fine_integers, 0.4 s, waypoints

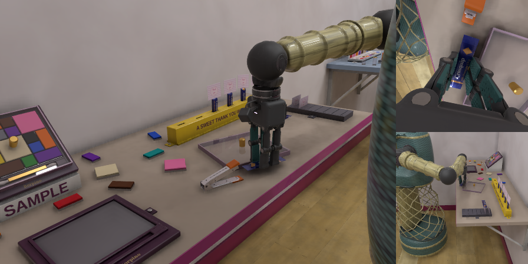R 474 78 34, 1 0 -100, 100 3 1, 26. Base. Camera -159 508 388, 87 -35 -35, -40 -92 -5
47353,7848,3406,21879,22506,103,2582,0,0,0

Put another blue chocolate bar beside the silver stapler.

46754,8881,3023,22081,22686,397,2404,-3,0,-5
